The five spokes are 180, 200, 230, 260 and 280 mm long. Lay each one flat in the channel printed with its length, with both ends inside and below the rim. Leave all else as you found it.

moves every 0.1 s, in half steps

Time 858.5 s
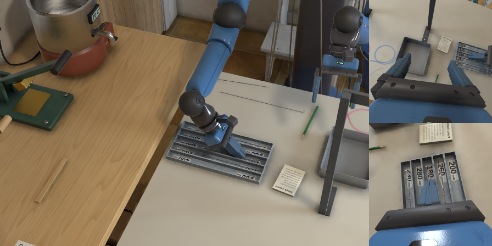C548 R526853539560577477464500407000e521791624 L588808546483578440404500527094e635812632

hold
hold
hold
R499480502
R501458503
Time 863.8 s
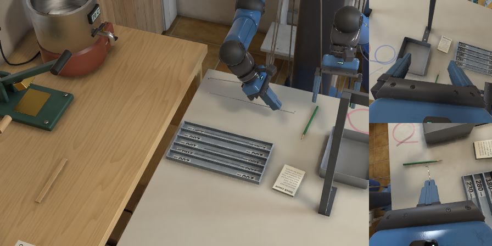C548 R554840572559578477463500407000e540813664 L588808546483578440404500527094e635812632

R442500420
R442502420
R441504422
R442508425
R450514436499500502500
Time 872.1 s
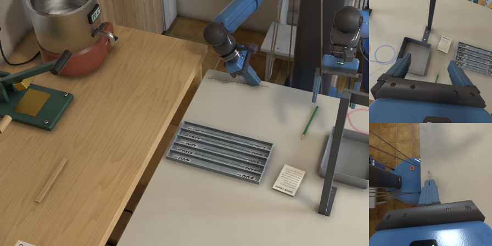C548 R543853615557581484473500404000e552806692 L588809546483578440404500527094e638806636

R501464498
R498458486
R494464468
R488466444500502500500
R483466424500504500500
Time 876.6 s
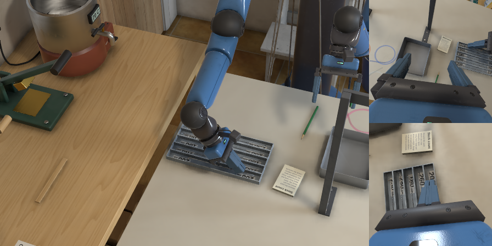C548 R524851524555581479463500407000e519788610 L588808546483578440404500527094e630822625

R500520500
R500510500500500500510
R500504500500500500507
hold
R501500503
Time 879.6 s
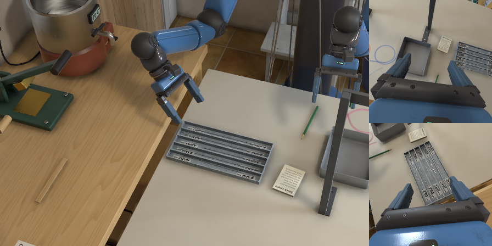C548 R489822557551576459438500422093e507807637 L588809546483578440404500527094e630822625

hold
hold
hold
hold
hold
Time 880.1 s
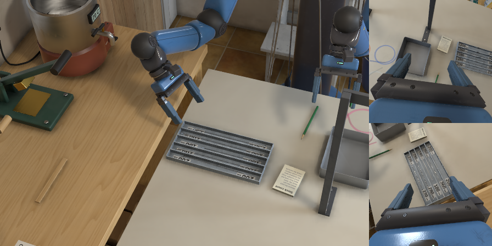C548 R489822557551576459438500422093e507807637 L588809546483578440404500527094e630822625

hold
hold
hold
hold
hold
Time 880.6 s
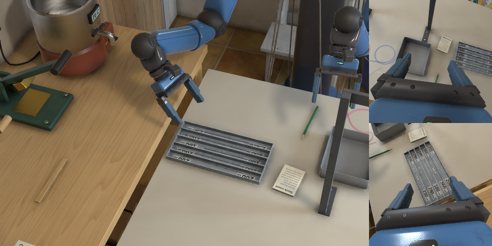C548 R489822557551576459438500422093e507807637 L588809546483578440404500527094e630822625

done
